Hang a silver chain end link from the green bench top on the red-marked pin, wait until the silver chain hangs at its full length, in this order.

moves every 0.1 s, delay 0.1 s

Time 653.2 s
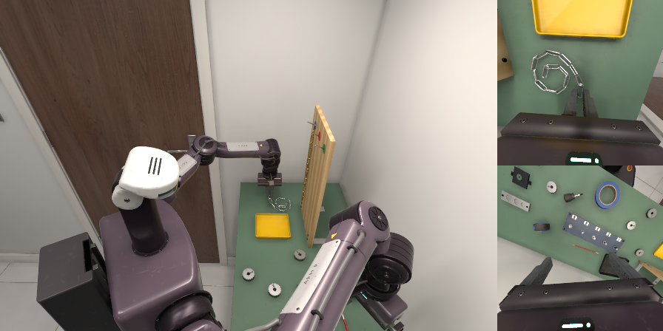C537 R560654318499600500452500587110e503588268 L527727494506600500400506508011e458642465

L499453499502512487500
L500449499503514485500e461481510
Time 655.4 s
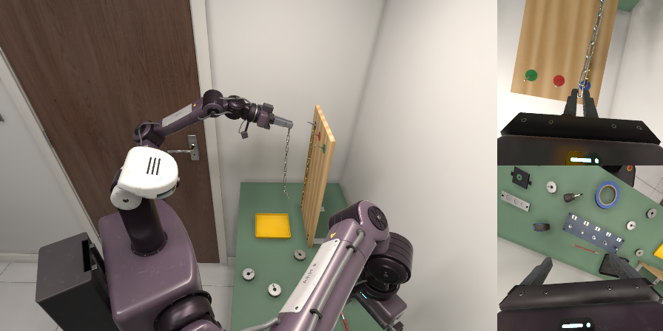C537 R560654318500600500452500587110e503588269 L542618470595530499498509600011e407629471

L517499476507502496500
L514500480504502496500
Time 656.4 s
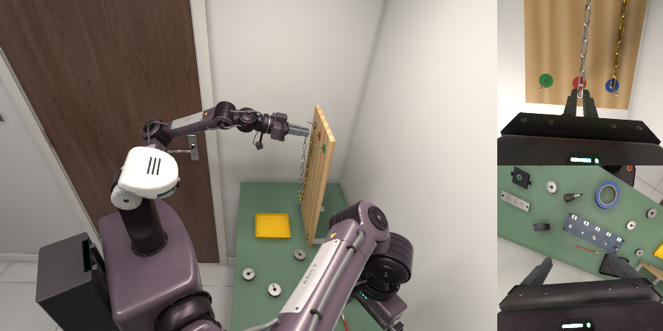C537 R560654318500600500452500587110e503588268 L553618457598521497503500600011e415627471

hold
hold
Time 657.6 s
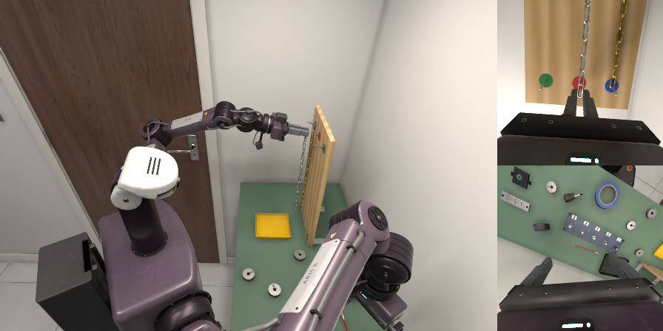C537 R560654318500600500452500587110e503588268 L553618457598521497503500600011e415627471

hold
hold
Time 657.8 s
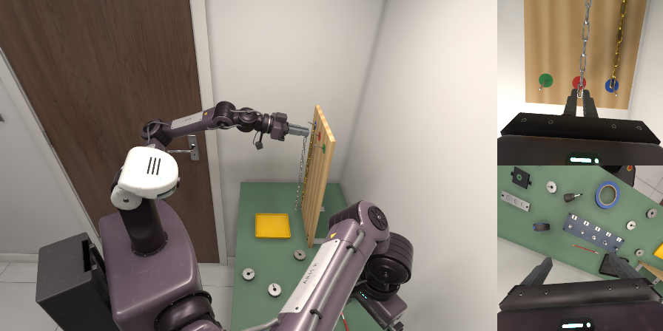C537 R560654318500600500452500587110e503588268 L553618457598521497503500600011e415627471

hold
hold
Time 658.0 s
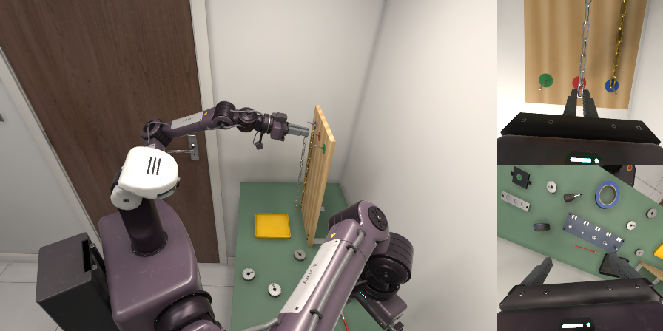C537 R560654318500600500452500587110e503588268 L553618457598521497503500600011e415627471

hold
hold
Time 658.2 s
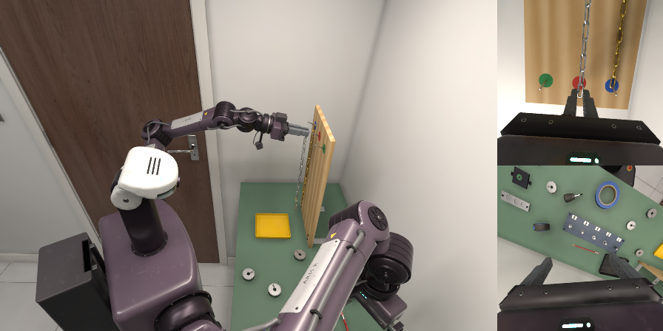C537 R560654318500600500452500587110e503588268 L553618457598521497503500600011e415627471

hold
hold
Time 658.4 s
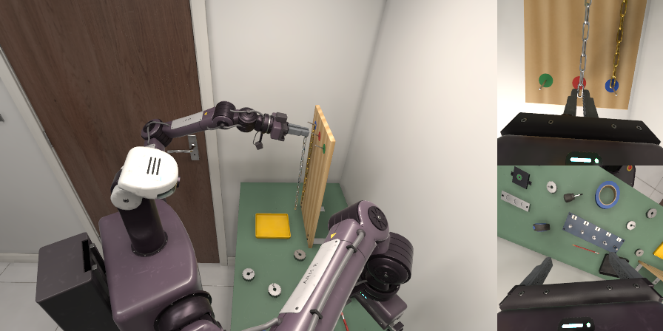C537 R560654318500600500452500587110e503588268 L553618457598521497503500600011e415627471

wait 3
L499498498
L501497498
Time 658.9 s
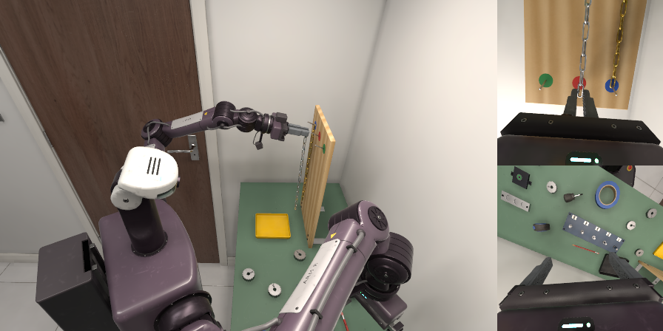C537 R560654318500600500452500587110e503588268 L553618457598521497503500600011e415627471

L502497498e504493498
L503497498e504493498
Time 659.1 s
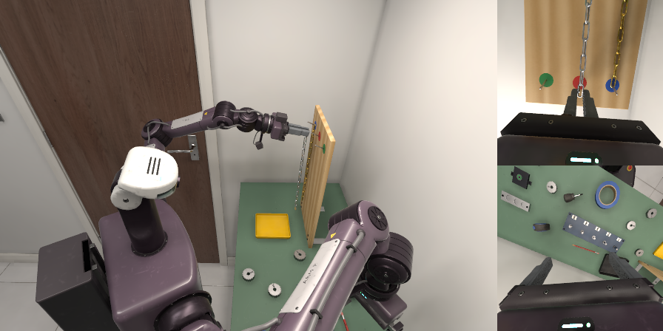C537 R560654318500600500452500587110e503588268 L554617457598521497503500600011e415627471

L503496498e506496499
L503497498
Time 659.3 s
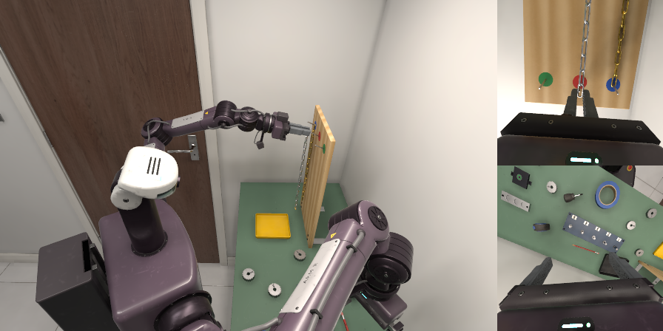C537 R560654318500600500452500587110e503588268 L554617456598521497503499600011e416626471

L502497498
L502499499
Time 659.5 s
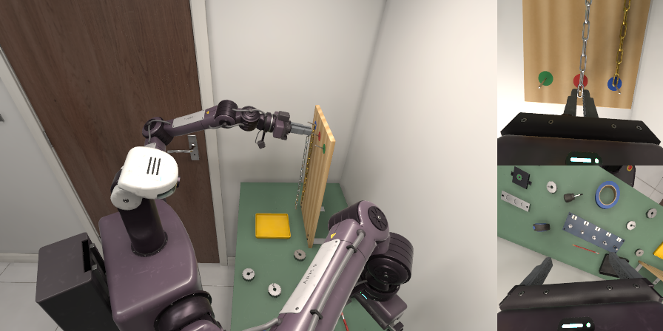C537 R560654318500600500452500587110e503588268 L555616456598521497503499600011e417625471

L503500499
L504501499
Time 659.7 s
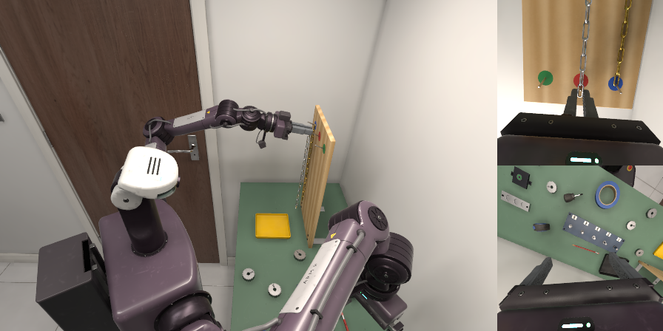C537 R560654318500600500452500587110e503588268 L556616456598521497503500600011e417625471

L504502499
L503502499
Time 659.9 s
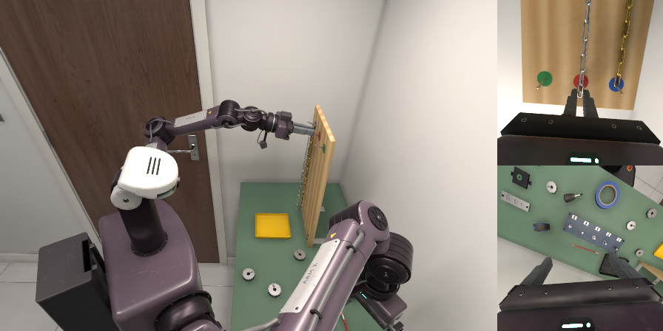C537 R560654318500600500452500587110e503588268 L557616456598521497503500600011e418625471

L503502499
L503503500
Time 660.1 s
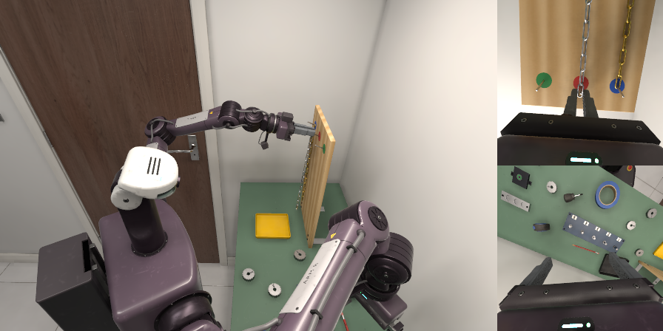C537 R560654318500600500452500587110e503588268 L558617456598521497503500600011e419625471

L503503500
L502503499
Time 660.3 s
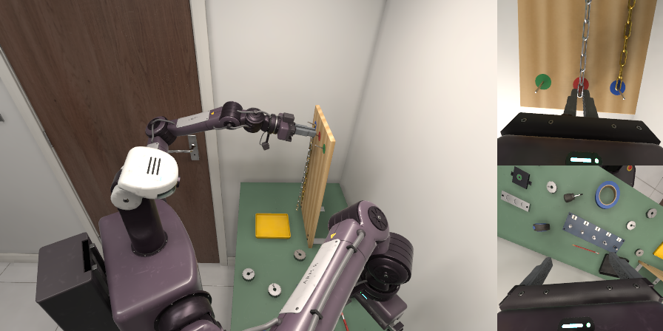C537 R560654318500600500452500587110e503588268 L559618456598521497503500600011e420625471

L502503499
L502503499
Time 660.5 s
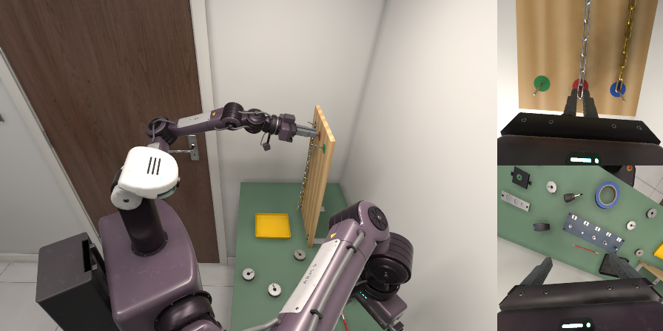C537 R560654318500600500452500587110e503588268 L560619456598521497503500600011e420625471

L502503499
hold
